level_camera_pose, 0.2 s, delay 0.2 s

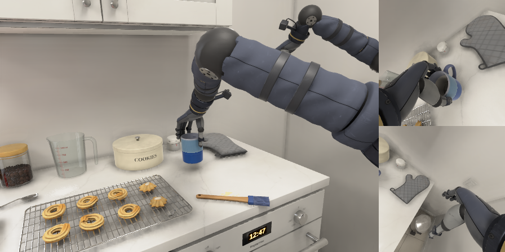R 345 71 993, 0 100 0, -48 0 88, 96, tips 15 -12 123, 21 106 124, 4 106 125, -13 107 122, -28 104 102. L 6 289 882, 1 100 0, 54 -1 -84, 70, tips 15 -5 124, 21 -89 126, 3 -92 126, -13 -88 122, -28 -87 109. Camera 1310, -1 26 97, 100 4 0
R586518498500600500452500588096t500500500i500500500m500500500r500500500l500500500 L501572470501600500554499416070t500500500i500500500m500500500r500500500l500500500

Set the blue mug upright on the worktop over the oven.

R587518498 L500580471499600500555500417055t500470496i499515499m500510500r500505500l501500500
